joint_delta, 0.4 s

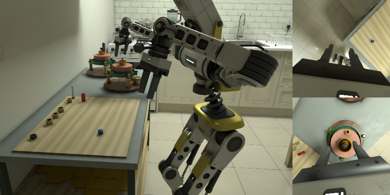R joints 89 97 -67 91 -101 102 46, 326 -613 238, 15 -22 -96, -82 -57 0, 70. L joints 132 65 -103 118 101 -96 -116, 397 281 295, 30 6 -95, 21 -98 0, 50. Torso joints 388. Base. Camera 604 1006 575, -26 -89 -37, -96 27 2

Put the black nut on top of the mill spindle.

R497390528418458505463500 L501500501501501499500500 B500500500
